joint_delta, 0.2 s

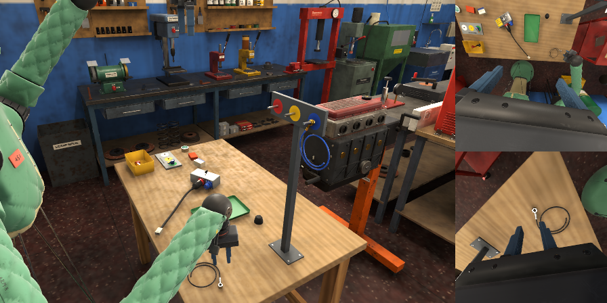R joints 35 54 -35 110 62 -101 -39, 719 -398 130, 7 2 -100, -97 25 -6, 33. L joints 143 15 -113 75 -40 98 -126, 729 -40 788, 0 0 -100, 0 -100 0, 110. Torso joints 720. Camera 489 -1062 865, 32 84 -44, 94 -35 0

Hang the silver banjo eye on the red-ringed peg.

R479482485469485499522500 L500500500501500500501500
